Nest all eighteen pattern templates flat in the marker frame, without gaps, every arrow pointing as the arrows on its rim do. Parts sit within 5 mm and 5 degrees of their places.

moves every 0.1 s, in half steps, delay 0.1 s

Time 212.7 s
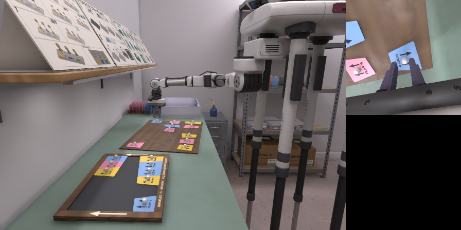C514 R472595615500600500402500520026e558530588

hold
hold
hold
R498508500
R498516502502500500500
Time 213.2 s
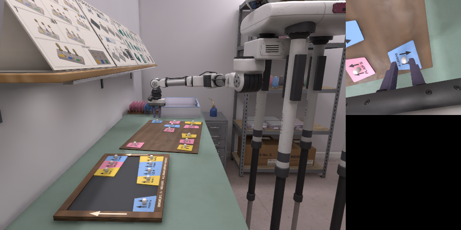C514 R472595615500600500402500520026e558530588

R498522500
R498524500
R500522500
R500516500
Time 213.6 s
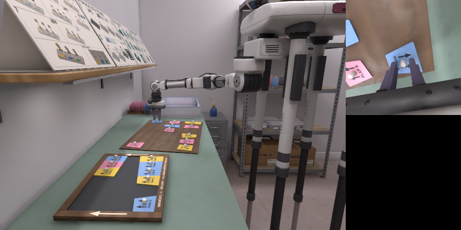C514 R472600615500600501402500520026e558533588

hold
hold
R500500500500500500474
hold
hold
